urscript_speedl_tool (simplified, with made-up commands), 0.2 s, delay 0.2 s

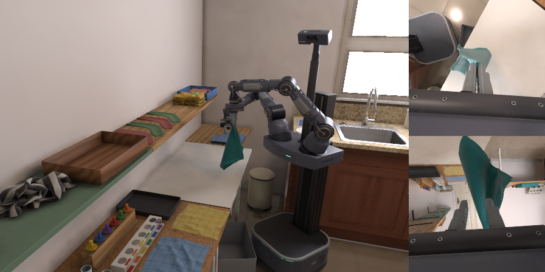R 179 668 1998, -3 42 -91, 100 0 -4, 30. L 195 534 1787, 3 98 -17, -98 0 -17, 3. Base. Camera 1670, 0 33 94, 100 -1 0

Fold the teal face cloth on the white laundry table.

right: speedl(in_tool([0.000, 0.000, 0.000, 0.00, 0.00, 0.00]), a=5)
right: rq_move(186)
left: speedl(in_tool([0.000, 0.000, 0.000, 0.00, 0.00, 0.00]), a=5)
left: rq_move(255)
set_base([0.000, 0.000, 0.00])
